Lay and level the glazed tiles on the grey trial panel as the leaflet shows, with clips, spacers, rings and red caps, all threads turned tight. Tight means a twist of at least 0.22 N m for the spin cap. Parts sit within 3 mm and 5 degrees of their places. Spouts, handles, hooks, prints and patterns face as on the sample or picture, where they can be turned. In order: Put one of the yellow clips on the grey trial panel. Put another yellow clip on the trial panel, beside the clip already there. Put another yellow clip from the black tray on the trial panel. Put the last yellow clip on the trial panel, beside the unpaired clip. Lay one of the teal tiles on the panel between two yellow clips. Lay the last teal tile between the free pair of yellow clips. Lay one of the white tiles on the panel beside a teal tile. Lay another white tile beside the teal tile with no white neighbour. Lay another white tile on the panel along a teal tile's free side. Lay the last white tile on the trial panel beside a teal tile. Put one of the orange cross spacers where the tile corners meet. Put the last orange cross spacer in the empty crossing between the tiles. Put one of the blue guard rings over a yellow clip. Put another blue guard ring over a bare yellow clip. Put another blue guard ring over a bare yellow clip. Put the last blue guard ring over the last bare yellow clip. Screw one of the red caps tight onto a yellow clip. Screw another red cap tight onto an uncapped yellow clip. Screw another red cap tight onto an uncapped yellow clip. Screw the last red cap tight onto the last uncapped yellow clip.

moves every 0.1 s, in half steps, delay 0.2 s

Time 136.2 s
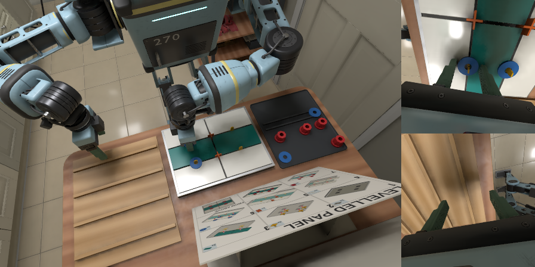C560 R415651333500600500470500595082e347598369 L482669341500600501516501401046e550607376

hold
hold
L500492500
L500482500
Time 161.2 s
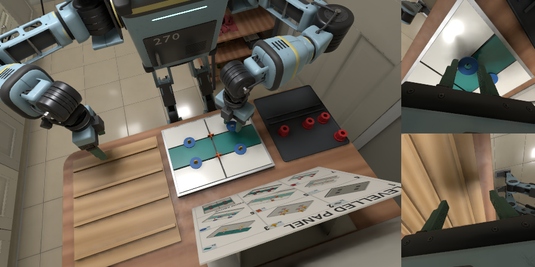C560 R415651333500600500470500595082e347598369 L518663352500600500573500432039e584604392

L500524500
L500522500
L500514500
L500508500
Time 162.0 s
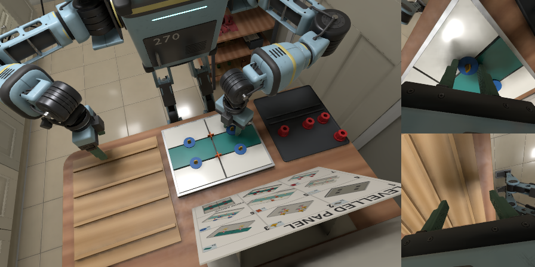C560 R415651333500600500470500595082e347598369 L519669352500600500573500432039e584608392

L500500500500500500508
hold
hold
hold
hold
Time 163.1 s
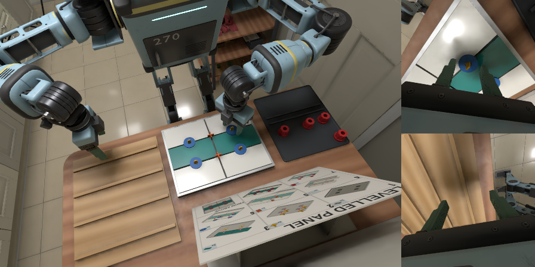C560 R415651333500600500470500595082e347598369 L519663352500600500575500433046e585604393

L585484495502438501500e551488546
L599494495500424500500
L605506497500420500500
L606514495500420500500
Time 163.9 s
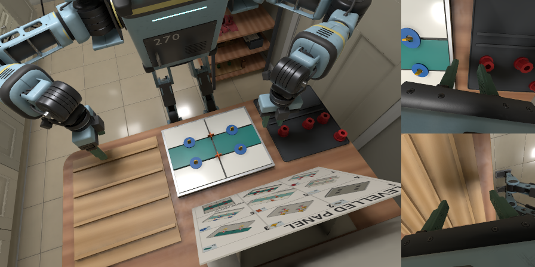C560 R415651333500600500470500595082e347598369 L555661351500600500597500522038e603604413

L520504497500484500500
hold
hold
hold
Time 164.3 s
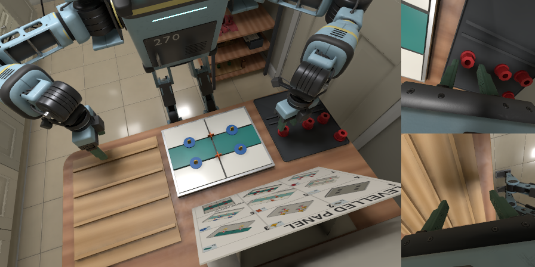C560 R415651333500600500470500595082e347598369 L563663350500600500591500542038e605604415

hold
hold
L498500499
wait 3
L498506501
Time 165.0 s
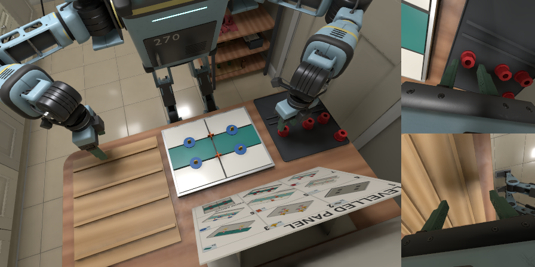C560 R415651333500600500470500595082e347598369 L563663350500600500591500542038e605604415

L498516501500502500500
L498528499
L500536500
L500530500
L500518500
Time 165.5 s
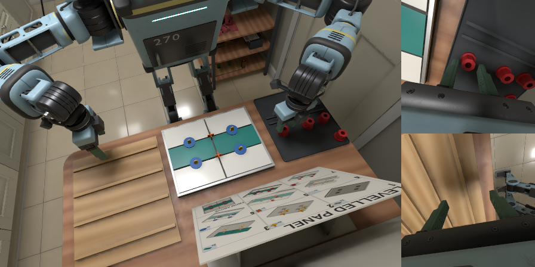C560 R415651333500600500470500595082e347598369 L562668350500600500591500541038e604606415

hold
L500502500
L500500500500500500462
hold
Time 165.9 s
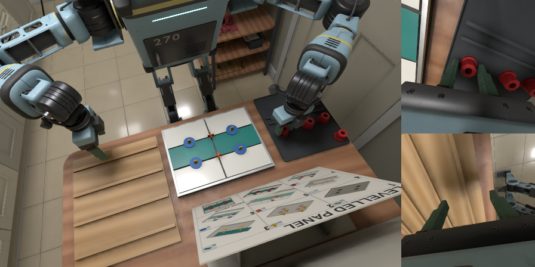C560 R415651333500600500470500595082e347598369 L562671351500600500591500541038e604607415

hold
hold
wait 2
L500490500
L500478500
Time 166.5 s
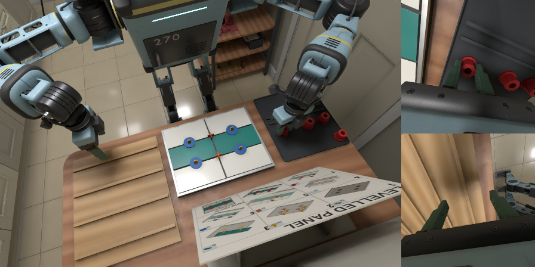C560 R415651333500600500470500595082e347598369 L562671351500600500591500541028e604607415

L496460499500498500500
L487450496500492500500
L460454486500478500500e482478470
L432468474500464500500e468482451
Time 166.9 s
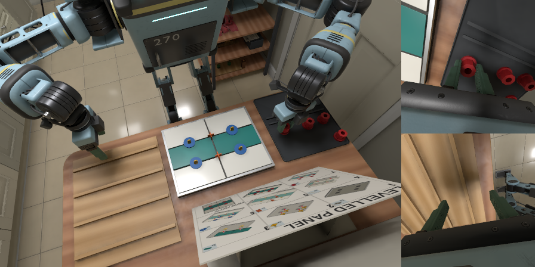C560 R415651333500600500470500595082e347598369 L561664350500600500590500544028e604605414

L410480466502452501500e454490437
L398488462502444501500
L395488461500442500500
L395492461499440502500
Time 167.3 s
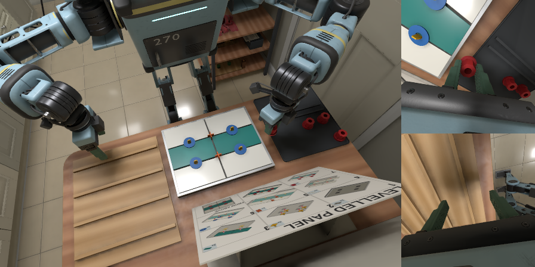C560 R415651333500600500470500595082e347598369 L544658343500600501571500571028e594602401

L395492461499440502500
L393496459500440500500e415496440
L393500459500440500500e410494445
L395502461499442502500e404498450
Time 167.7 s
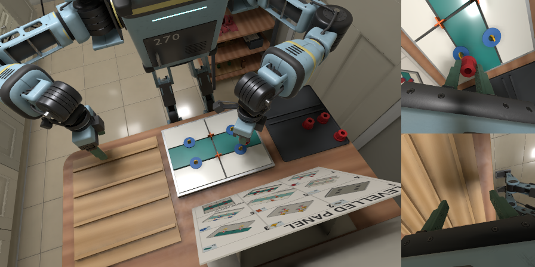C560 R415651333500600500470500595082e347598369 L521657335500600501534499594028e577602387

L395504461499442502500
L396506462498442499500
L410508466498448499500
L427508473500458500500
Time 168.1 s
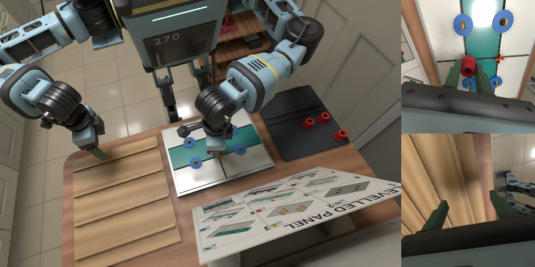C560 R415651333500600500470500595082e347598369 L498658326500600500491500600028e556603377

L455508483499474502500
L479506492498488501500
L497504497
L500502500500500500500
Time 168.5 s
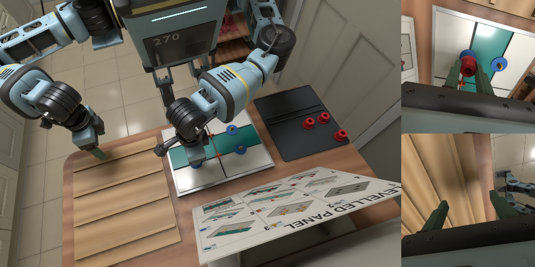C560 R415651333500600500470500595082e347598369 L487659322500600500470500595028e544604375

hold
hold
L500502500
L500506500
L500510500
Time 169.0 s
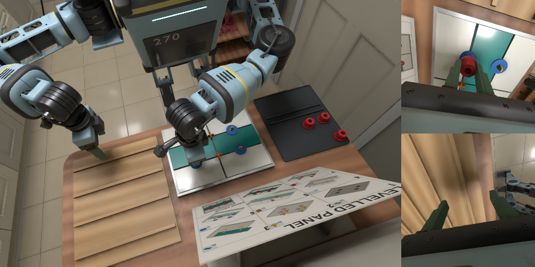C560 R415651333500600500470500595082e347598369 L487659322500600500470500595028e544604375

L498510499
L498508499
L500506500
hold
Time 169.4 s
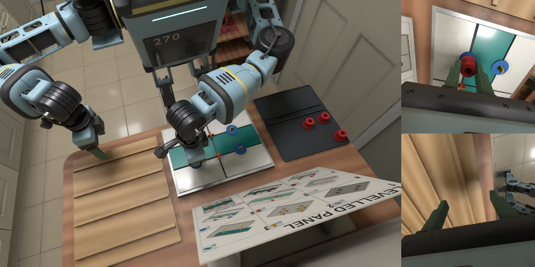C560 R415651333500600500470500595082e347598369 L487661322500600500470500595028e543605375

hold
L501502498500532500500e497494497
L501502498500568500500
L500502500500594500500
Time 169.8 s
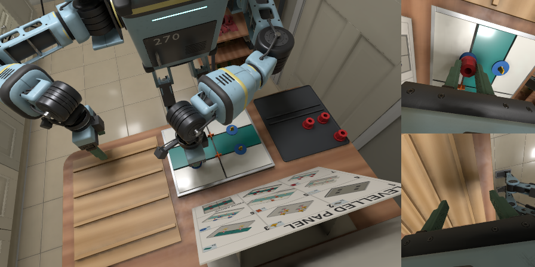C560 R415651333500600500470500595082e347598369 L487662322500600500478500598028e543605375

L500502500500608500500e500496500
L500502500498612499500
L500502500498614499500
L501502498500616500500e498496499
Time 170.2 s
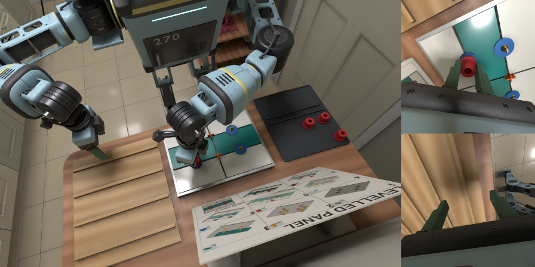C560 R415651333500600500470500595082e347598369 L487662322500600500541500591028e543604375

L501502498500616500500
L499502498498614499500
L498502499498614499500
L499502498498616499500e500496500
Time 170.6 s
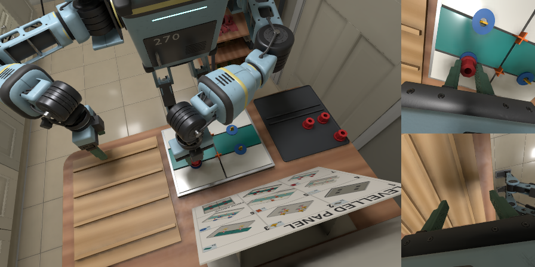C560 R415651333500600500470500595082e347598369 L487662322500600500598500519028e543604375

L499502498499616502500
L499502498499614502500
L498502499498616499500e502496501
L498502499498616499500
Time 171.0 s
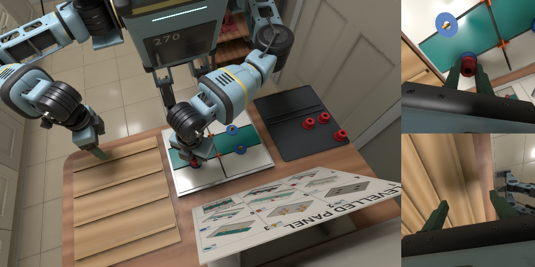C560 R415651333500600500470500595082e347598369 L487662322500600501585500448028e543604375

L498502499498616501500
L498502499499614502500e502498501
L498502499499614502500
L498502499498616499500
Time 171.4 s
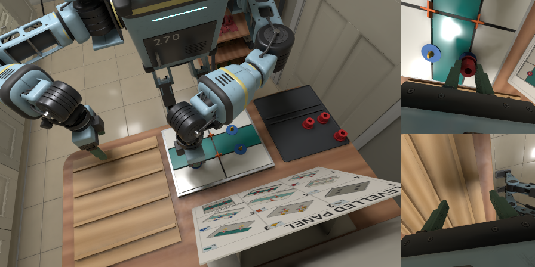C560 R415651333500600500470500595082e347598369 L488662322500600500506500400028e543603375

L498502499498616499500e500498500
L498502499500614500500
L498502499499616502500
L498502501499616502500e501498498
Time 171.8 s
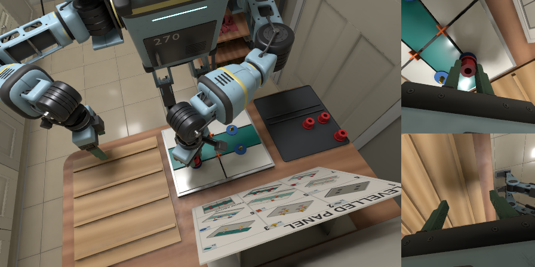C560 R415651333500600500470500595082e347598369 L488662322501600500429501429028e543603375

L498502501500614500500
L498502501500614500500
L499502502499614502500
L500502500499602502500e506498502
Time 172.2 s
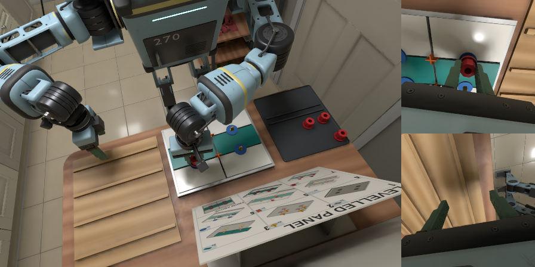C560 R415651333500600500470500595082e347598369 L487662322501600500400501506028e543603375

L500502500500582500500
L500502500500548500500
L500502500500518500500
hold
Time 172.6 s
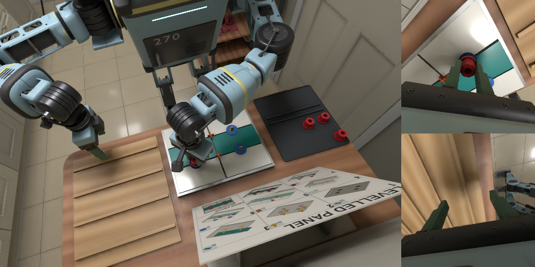C560 R415651333500600500470500595082e347598369 L487662322501600500420500561028e543602375

hold
L500502500500500500510
L500502500500498500507
hold
